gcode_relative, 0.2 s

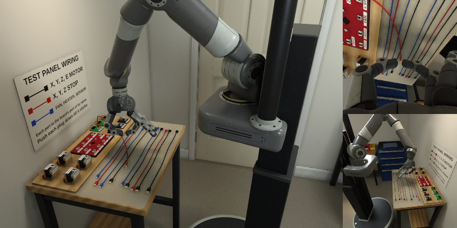R 485 147 109, -7 8 -99, -87 -48 3, 9, tips 0 -17 158, 30 122 159, 0 15 160, -30 124 157. Base. Camera -155 898 694, 43 -78 -45, -88 -48 -1

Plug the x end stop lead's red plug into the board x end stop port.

G91 G1 X-19.0 Y23.4 Z-29.9 A-0.9 B-0.1 C1.4 S9.1
